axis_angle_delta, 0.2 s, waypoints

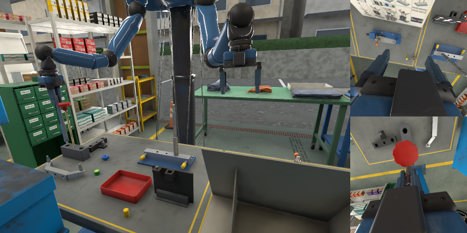R 615 -379 1039, 0 0 -100, 100 1 0, 15. L 566 461 1110, 12 6 -99, 0 -100 -6, 94. Base. Camera 1210 512 1231, -87 -39 -31, -39 92 -4

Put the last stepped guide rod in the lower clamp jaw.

right position: -1.2 -0.2 1.5; rotation: -0.30 -0.49 0.82 2.4; gripper: 0.0
left position: 0.0 0.0 0.0
base: 0.0 0.0 0.0
